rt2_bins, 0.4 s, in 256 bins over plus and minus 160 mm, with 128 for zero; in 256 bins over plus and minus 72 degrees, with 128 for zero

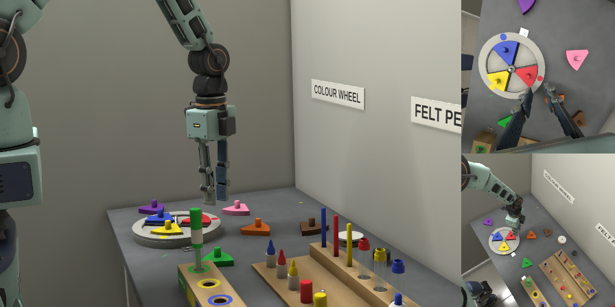R 445 202 885, 0 0 -100, 82 57 0, 30. Base. Camera 119 -1057 1239, 27 94 -20, 96 -29 -5

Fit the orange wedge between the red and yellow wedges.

0 181 98 120 128 128 137 200 128 128 128
